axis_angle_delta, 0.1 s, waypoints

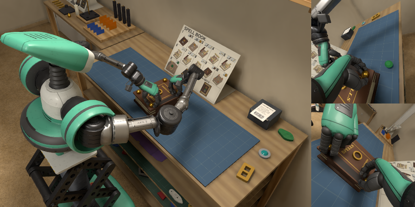R 589 -72 87, 0 0 -100, -8 100 0, 11, tips 15 34 124, 23 60 125, 7 60 125, -10 40 66, -21 39 59. L 440 -53 86, 1 0 -100, -65 76 -1, 18, tips 13 -30 124, 25 -64 125, 5 -62 125, -10 -43 56, -22 -42 51. Base. Camera -193 -859 1081, 46 56 -70, 77 -63 0

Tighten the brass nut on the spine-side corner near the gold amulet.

right position: 0.0 -0.1 -0.3; rotation: 0.09 -0.08 -0.99 0.2; thumb: 0.0 -0.1 0.0; index: 0.0 0.0 0.0; middle: -0.1 0.0 0.1; ring: 0.0 0.0 -0.1; little: 0.0 0.0 -0.1
left position: 0.1 0.0 -0.1; rotation: 0.08 0.11 0.99 0.7; gripper: 2.1; thumb: 0.0 0.1 0.0; index: 0.0 -0.2 0.0; middle: 0.0 -0.2 0.0; ring: 0.1 0.1 0.0; little: 0.1 0.1 0.1
base: 0.0 0.0 0.0
